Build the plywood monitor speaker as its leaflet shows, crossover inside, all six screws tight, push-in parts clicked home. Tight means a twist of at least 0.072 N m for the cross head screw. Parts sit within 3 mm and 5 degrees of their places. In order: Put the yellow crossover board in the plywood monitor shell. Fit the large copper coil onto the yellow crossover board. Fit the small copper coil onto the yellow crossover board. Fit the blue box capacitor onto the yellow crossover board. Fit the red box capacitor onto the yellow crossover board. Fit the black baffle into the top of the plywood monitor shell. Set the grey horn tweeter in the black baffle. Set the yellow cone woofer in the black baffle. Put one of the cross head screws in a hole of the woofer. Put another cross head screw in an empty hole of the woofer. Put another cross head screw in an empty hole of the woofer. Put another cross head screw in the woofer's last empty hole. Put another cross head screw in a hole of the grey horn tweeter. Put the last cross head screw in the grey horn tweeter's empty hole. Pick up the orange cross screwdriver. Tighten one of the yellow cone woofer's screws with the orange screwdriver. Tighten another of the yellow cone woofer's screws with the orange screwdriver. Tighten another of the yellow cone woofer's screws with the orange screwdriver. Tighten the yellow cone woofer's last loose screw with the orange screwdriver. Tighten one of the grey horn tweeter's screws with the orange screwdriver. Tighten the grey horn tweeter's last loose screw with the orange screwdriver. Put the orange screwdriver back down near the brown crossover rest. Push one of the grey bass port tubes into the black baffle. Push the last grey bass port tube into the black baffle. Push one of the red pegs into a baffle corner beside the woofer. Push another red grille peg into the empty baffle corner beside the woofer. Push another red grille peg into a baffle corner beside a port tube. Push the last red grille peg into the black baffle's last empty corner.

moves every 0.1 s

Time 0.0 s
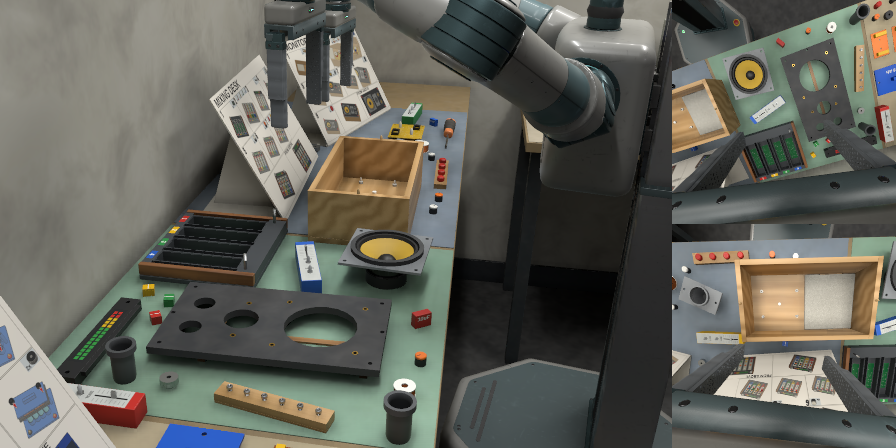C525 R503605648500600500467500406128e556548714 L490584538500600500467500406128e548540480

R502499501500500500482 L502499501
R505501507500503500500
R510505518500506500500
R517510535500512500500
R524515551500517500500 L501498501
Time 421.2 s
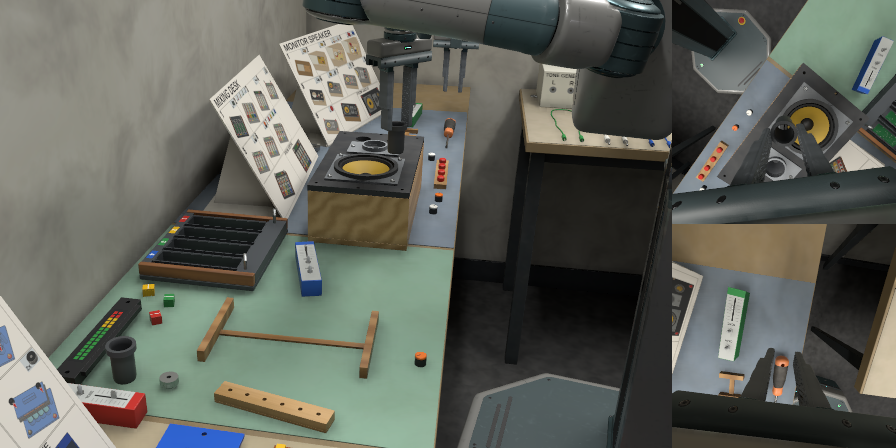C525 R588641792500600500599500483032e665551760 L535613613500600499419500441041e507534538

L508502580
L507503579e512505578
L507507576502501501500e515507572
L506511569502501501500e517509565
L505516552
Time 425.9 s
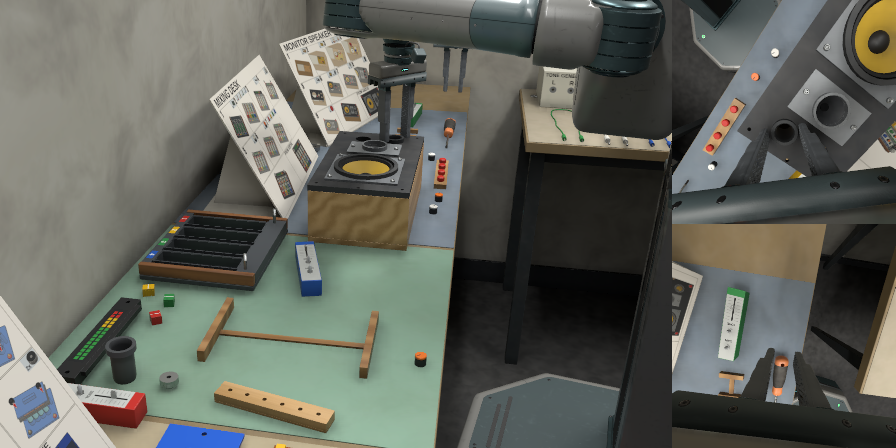C525 R588641792500600500599500483032e665551760 L538634659500600500418500443049e513548579

L496478492500501500500
L487475476500506499500
L476478458499511499500
L466485443498515499500
L461490435497517499511e485492438
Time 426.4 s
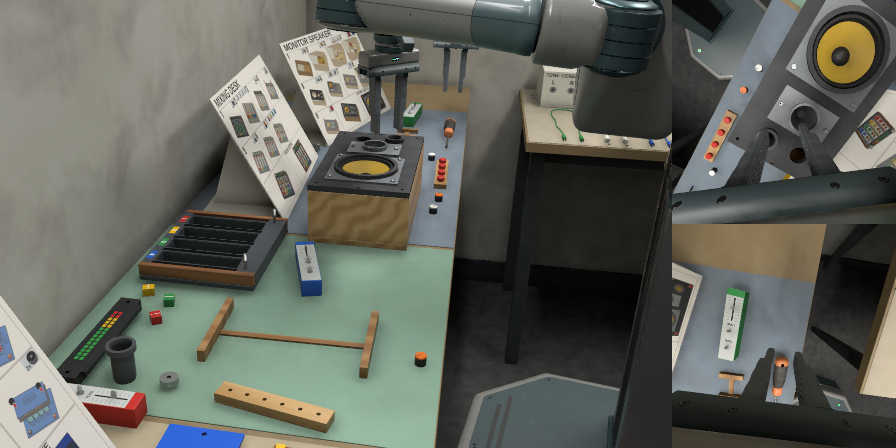C525 R588641792500600500599500483032e665551760 L531625647501600499412500452049e509544566

L459495431497518499500e488495436
L459498430497519499500e491498434
L459499430497519499500e495499436
L458500430497519499500
L458500430497519500500
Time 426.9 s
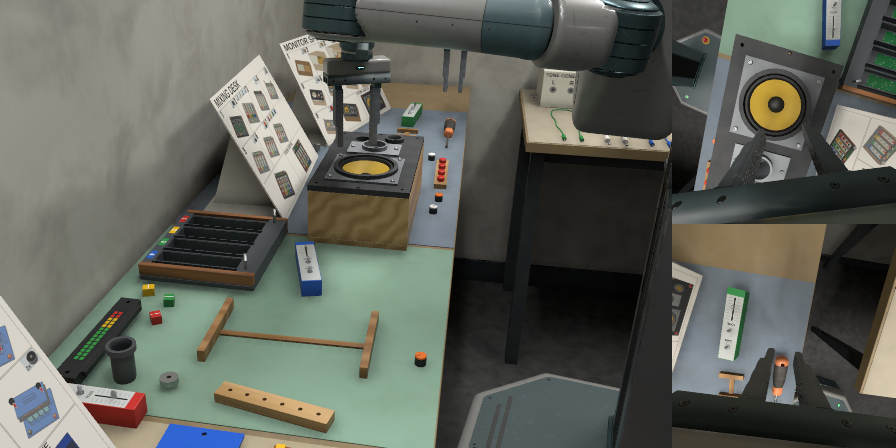C525 R588641792500600500599500483032e665551760 L514625617502600495402501478060e506542537

L458500430497518500500
L458499430497518500500e508499442
L458500430496519500500e510499445
L458499430496519501500e512499448
L458500431497519501500e514500450
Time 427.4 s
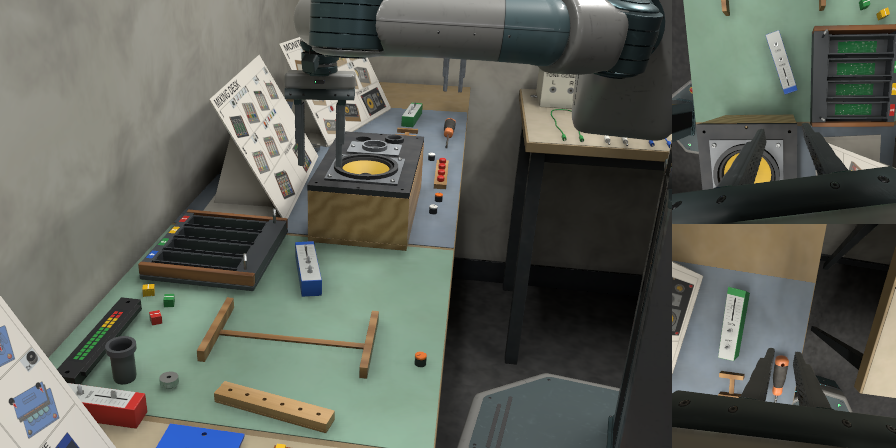C525 R588640792500600500599500483032e665551760 L498625590500600491400501503060e511542510

L457500431497519501500
L457500430497519501500
L457500430497519501500
L458500430497518502500e518502461
L458500430497518502500e518500465
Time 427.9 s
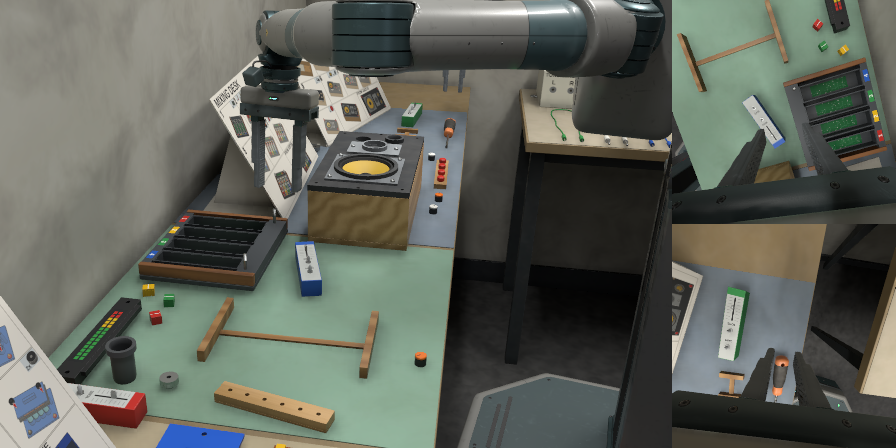C525 R588641792500600500599500483032e665551760 L478625557496599488406501534060e519544490

L457499431497519502500
L457499431497519502500
L457500431497519502500
L457500431498519502500
L457500431498519503500e512502482
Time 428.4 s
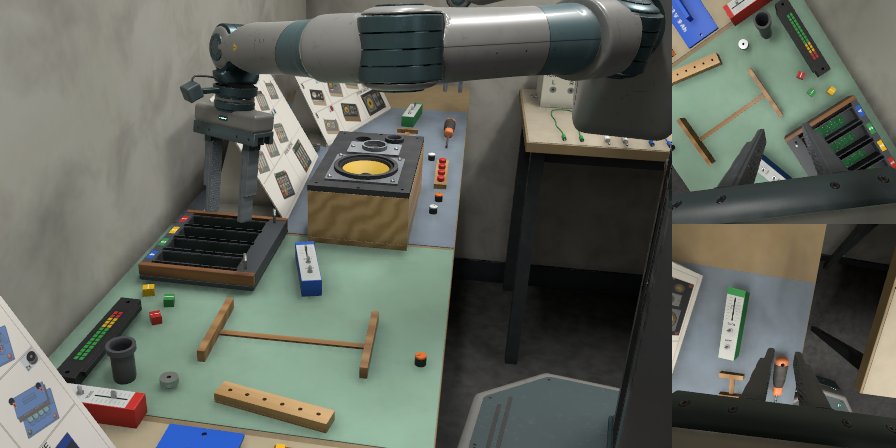C525 R588641792500600500599500483032e665551760 L460625527491599486419501559060e527545477

L457500431498519503500
L457500432498519503500
L457502433498519503500
L457506433498518503500
L458513434498518504500
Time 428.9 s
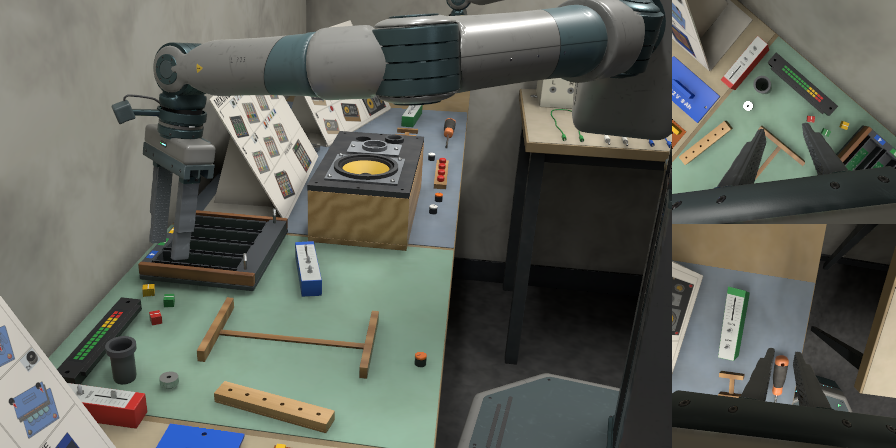C525 R588640791500600500599500483032e665551760 L444626500485598487437500577060e530547473

L460523438498517504500e491516511
L466535448498515503500e489521517
L474544461499512503500e486525520
L484544476
L492537488499503502500
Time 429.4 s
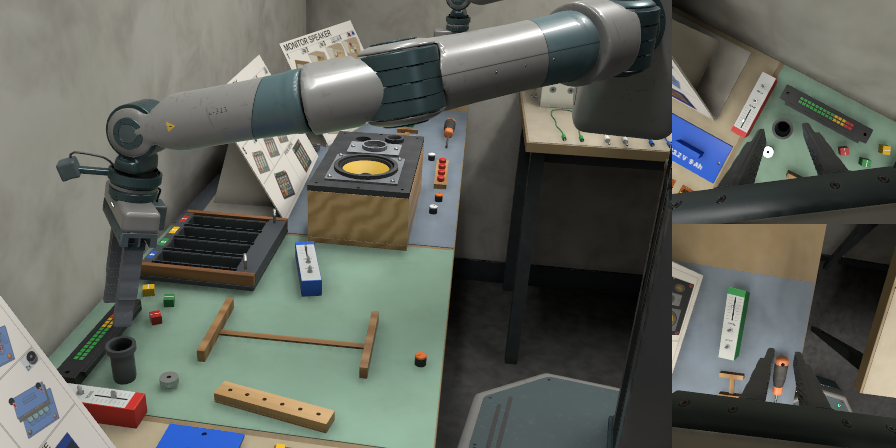C525 R588640791500600500599500483032e665551760 L429641475480597490456500590060e526556478

L497523497
hold
hold
hold
hold
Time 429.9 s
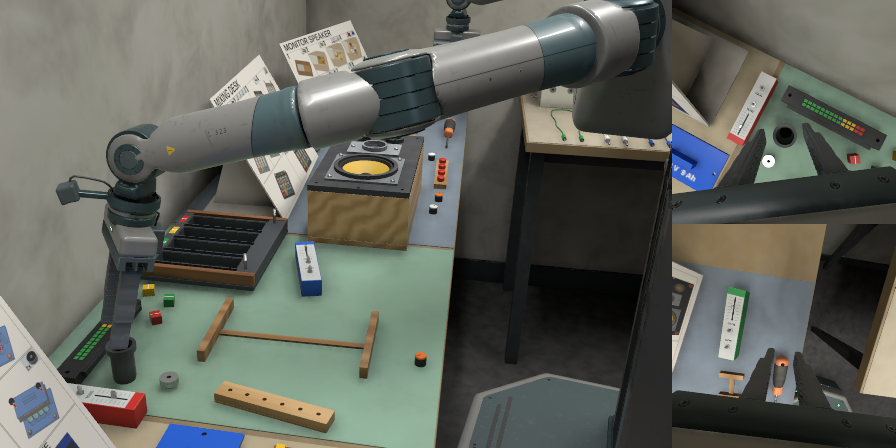C525 R588640791500600500599500483032e665551760 L428647474478597489457500590060e525560480

hold
hold
hold
L502499501
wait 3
L502505500
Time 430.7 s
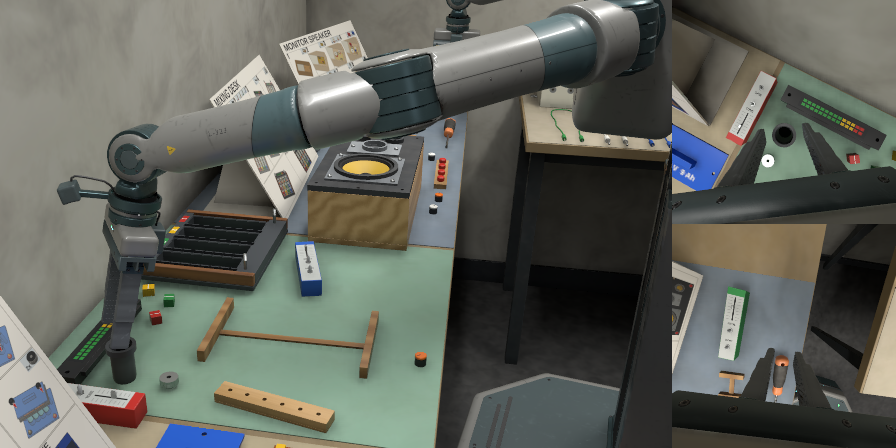C525 R588640791500600500599500483032e665551760 L428647475478597489457500590060e525559480

L503511499500501500500
L503515499
L502513499
L502508500
hold
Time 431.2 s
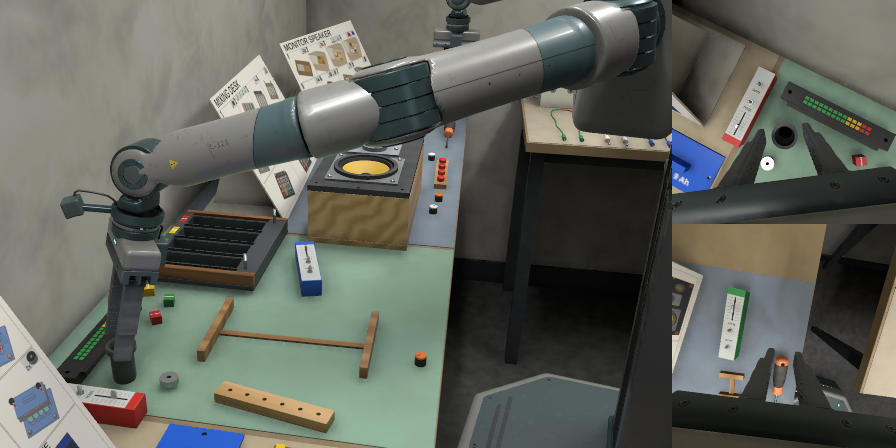C525 R588640791500600500599500483032e665551760 L429652474479597489457501590060e525562480

hold
L501499500500500500460
L501499500500500500460
L501499500500500500460
L501499500500500500490
L501499499500500500490
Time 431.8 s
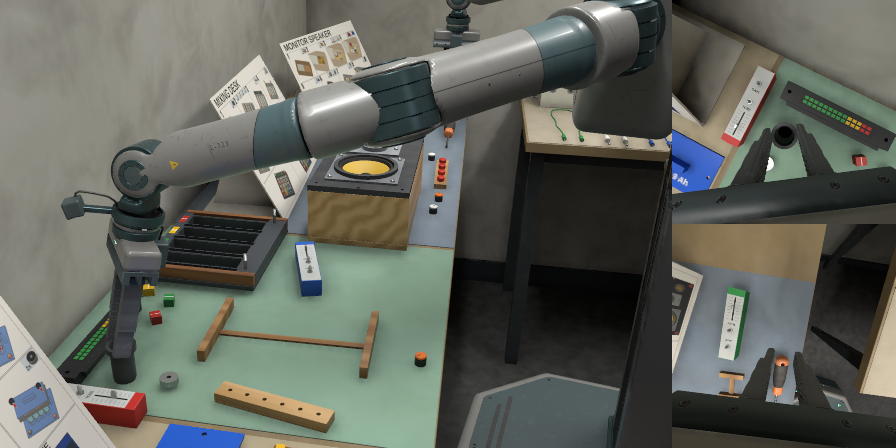C525 R588640791500600500599500483032e665551760 L429652475479597489457501590041e525562480

L501499499501500500490
hold
L501499500
hold
hold
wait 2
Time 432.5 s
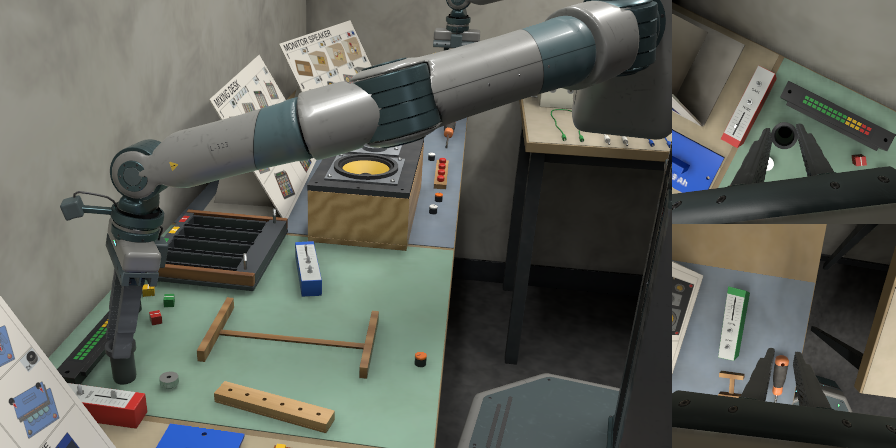C525 R588640791500600500599500483032e665551760 L429652475479597490457500590041e525562480

L501488500
L501475500
L502456502
L505443505e506470489
L509433513500499500500
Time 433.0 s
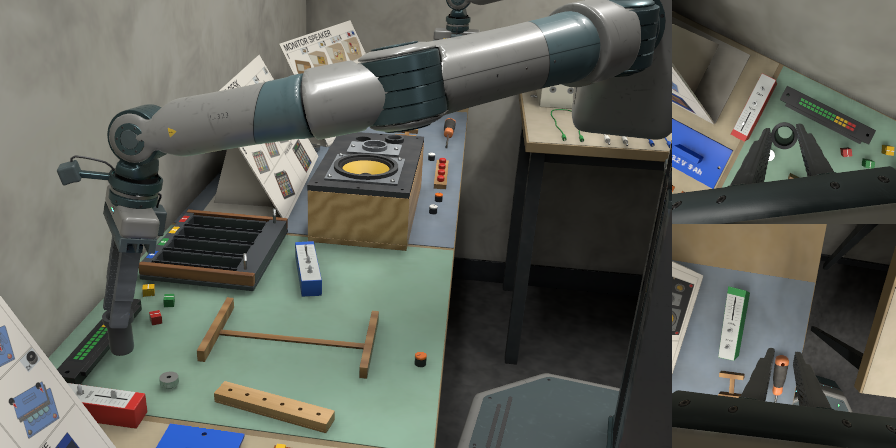C525 R588640791500600500599500483032e665551760 L429637476478597490458500591041e527556477

L514431523
L520438536
L526448547500499499500
L530462557500498499500e505481496
L534474563e503485499
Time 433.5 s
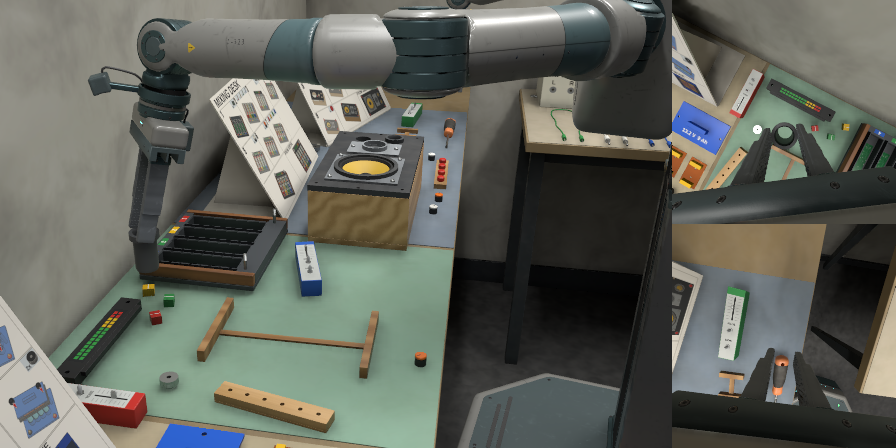C525 R588640791500600500599500483032e665551760 L438614494478597489456500590041e532544471

L536486567500498499500e497489505
L537494569e494492509
L538499569501498499500
L538501569501498499500
L538500570
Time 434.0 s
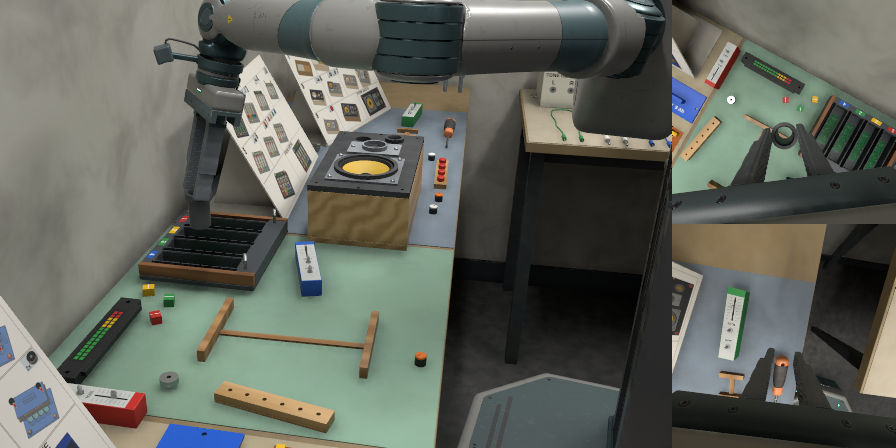C525 R588640791500600500599500483032e665551760 L452612524478597488453500588041e531541473

L538500570501498499500e481494528
L537500570e479492533
L537500570500498499500
L537500569
L537500569500498500500
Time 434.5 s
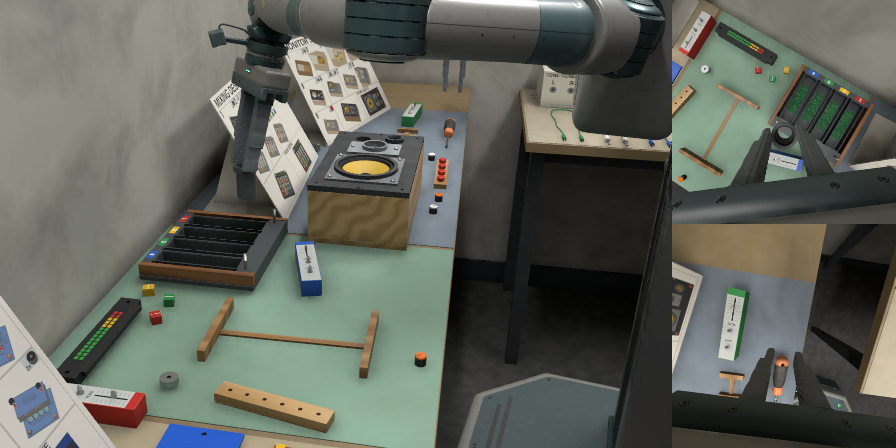C525 R588641792500600500599500483032e665551760 L467612555479597487451501587041e522538486

L537500568e478493548
L537500569501498500500e479492552
L538500568e480493557
L537499568501498499500e482494560
L537499568
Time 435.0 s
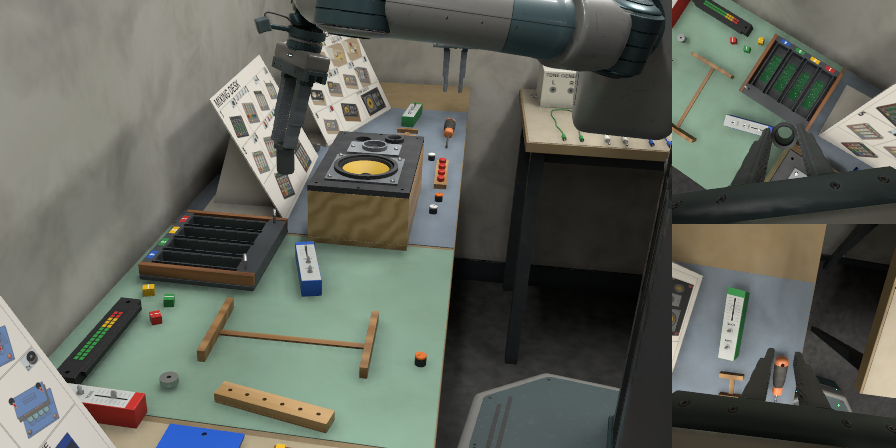C525 R588641792500600500599500483032e665551760 L482612585479597487448500586041e512534508

L537499567501498499500
L537500568
L536499568501498500500e494497571
L537499568
L536499567500498500500
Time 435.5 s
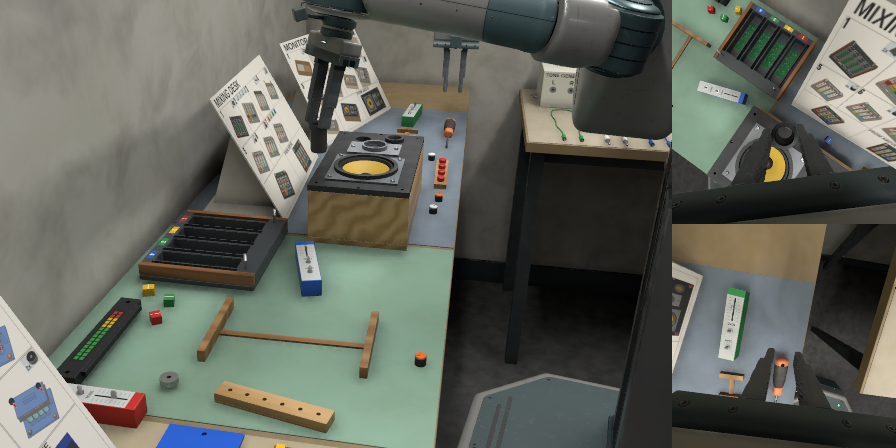C525 R588641792500600500599500483032e665551760 L497612616480597487446500584041e508533537

L537499567
L537500568501498500500
L537501568e515502574
L536503567501498500500
L535506563
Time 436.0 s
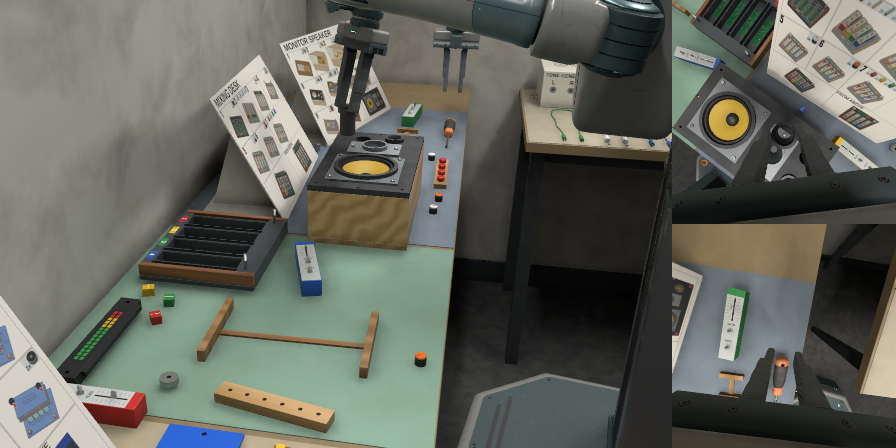C525 R588641792500600500599500483032e665551760 L510613643480597486444501583041e511534569

L532511557
L524515543501499501500
L515517527
L507513513
hold
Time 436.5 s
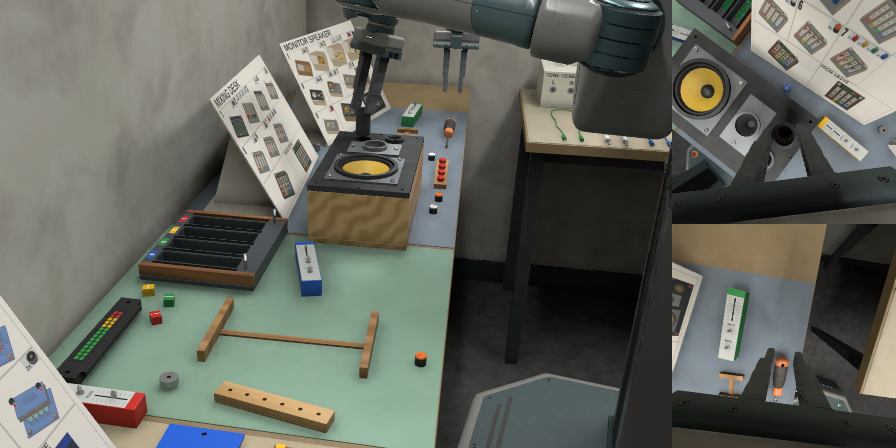C525 R588641792500600500599500483032e665551760 L519619661480597486443500582041e517539587

hold
hold
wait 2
L501499498
L500499497
hold
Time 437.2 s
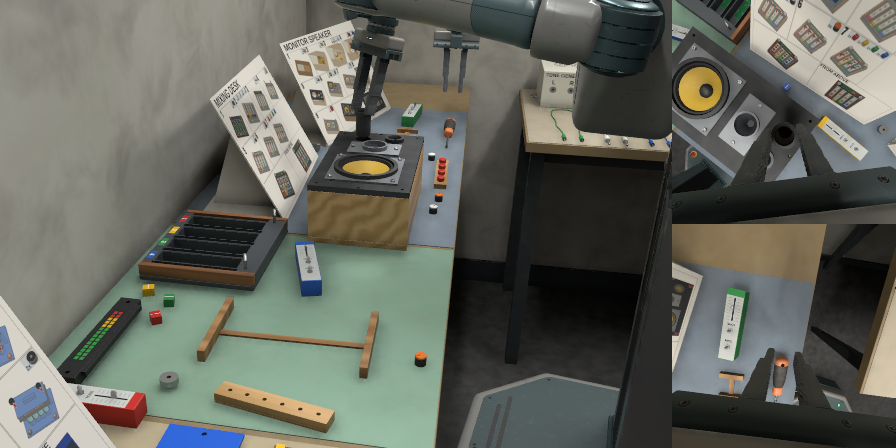C525 R588641792500600500599500483032e665551760 L519619662480597486443500582041e517539588

hold
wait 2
L502500498
L503502498
L503508498
L502515498e501509504
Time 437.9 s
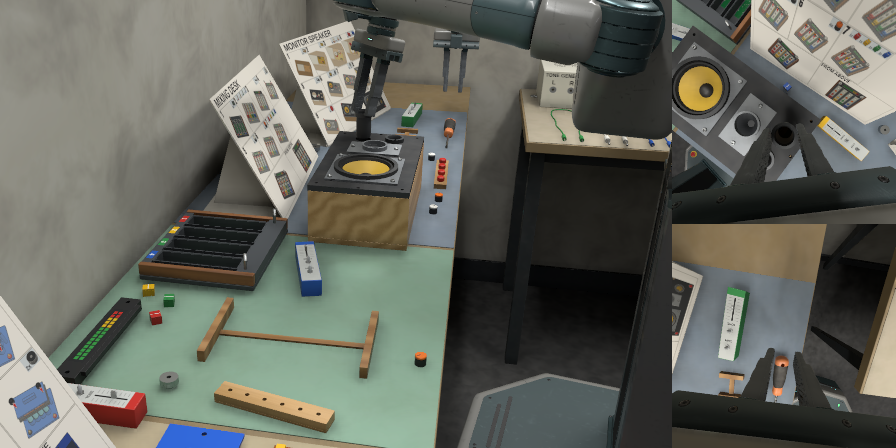C525 R588641792500600500599500483032e665551760 L519620661480597486443500582041e517540588

L501521499e501512504
L501523499e501513504
L501524499
L501523498
L501519499
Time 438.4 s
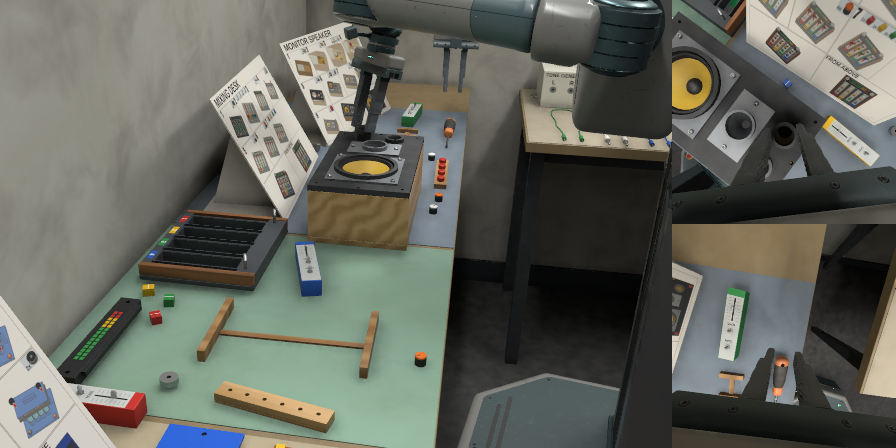C525 R588641792500600500599500483032e665551760 L519630661480597486443500582041e517545589

L501514499
L501512499
L501510499
L501510499
hold
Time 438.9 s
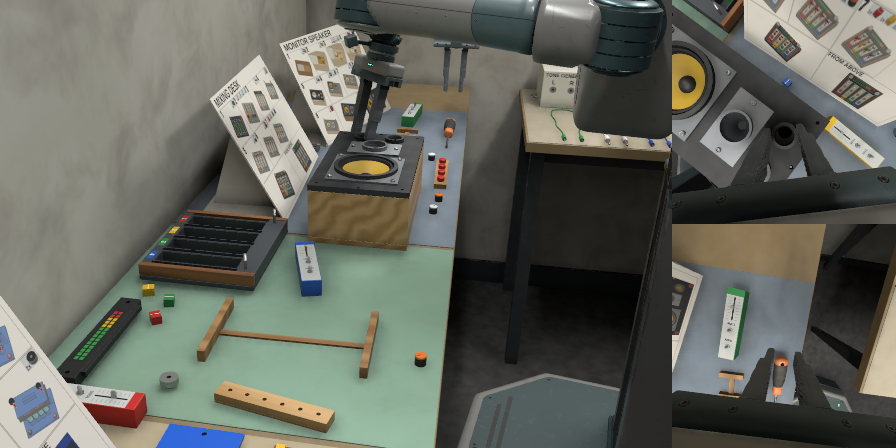C525 R588640791500600500599500483032e665551760 L519634661479597486443500582041e517548589

hold
hold
L501503499
L501497499
L501496499
hold
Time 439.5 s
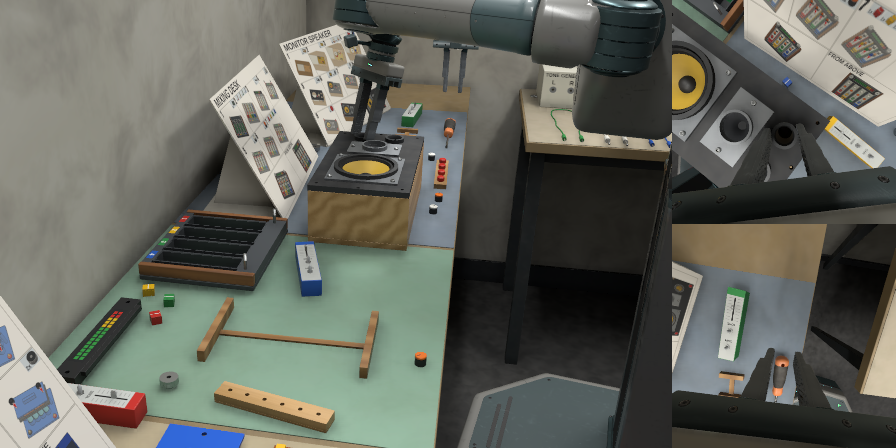C525 R588641792500600500599500483032e665551760 L519634661480597486443500582041e517548589

hold
L502496499500500500510
L502496499500500500508
hold
hold
